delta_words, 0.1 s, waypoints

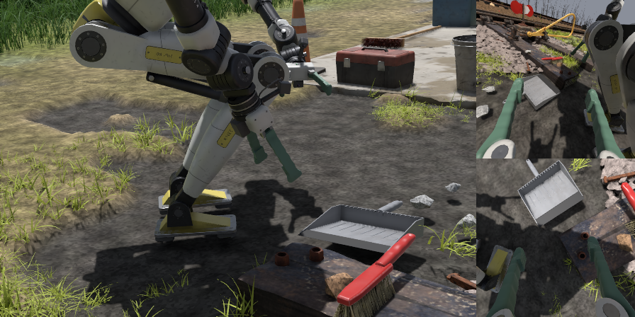R 60 445 1268, 36 90 23, 48 3 -87, 124. L 178 383 1756, 6 22 -97, -100 -4 -7, 124. Camera 724, -2 32 95, 100 6 0

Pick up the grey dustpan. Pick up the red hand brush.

R right 10 near 10 cw 6 tipleft 2 close 8 L right 10 down 20 near 20 tipaway 3 ccw 3 tipleft 2 close 18
